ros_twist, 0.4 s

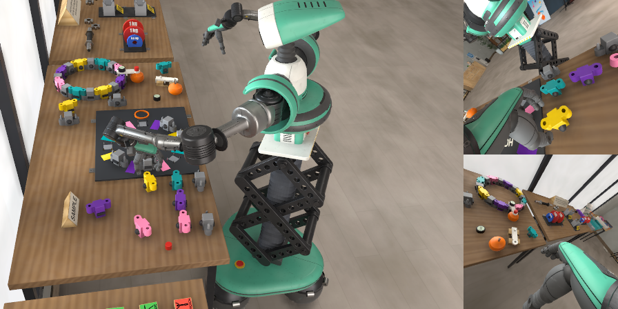R 445 -396 226, 0 1 -100, 93 -36 -1, 96, tips 15 -12 123, 21 106 124, 4 106 125, -13 107 122, -28 104 102. L 415 351 82, 1 0 -100, 68 74 0, 52, tips 15 -13 125, 23 -80 125, 6 -80 125, -10 -40 66, -21 -39 59. Base. Camera -190 1517 1187, 20 -76 -62, -95 -31 8

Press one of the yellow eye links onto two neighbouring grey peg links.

right_twist: {linear: {x: 0.000, y: 0.000, z: 0.000}, angular: {x: 0.00, y: 0.00, z: 0.00}}
right_gripper: {position: 0.096}
right_thumb: {thumb_x: 0.000, thumb_y: 0.000, thumb_z: 0.000}
right_index: {index_x: 0.000, index_y: 0.000, index_z: 0.000}
right_middle: {middle_x: 0.000, middle_y: 0.000, middle_z: 0.000}
right_ring: {ring_x: 0.000, ring_y: 0.000, ring_z: 0.000}
right_little: {little_x: 0.000, little_y: 0.000, little_z: 0.000}
left_twist: {linear: {x: -0.014, y: 0.017, z: -0.074}, angular: {x: -0.02, y: -0.01, z: 0.02}}
left_gripper: {position: 0.053}
left_thumb: {thumb_x: 0.000, thumb_y: 0.000, thumb_z: 0.000}
left_index: {index_x: 0.000, index_y: 0.000, index_z: 0.000}
left_middle: {middle_x: 0.000, middle_y: 0.000, middle_z: 0.000}
left_ring: {ring_x: 0.000, ring_y: 0.000, ring_z: 0.000}
left_little: {little_x: 0.000, little_y: 0.000, little_z: 0.000}
cmd_vel: {linear: {x: 0.000, y: 0.000}, angular: {z: 0.000}}
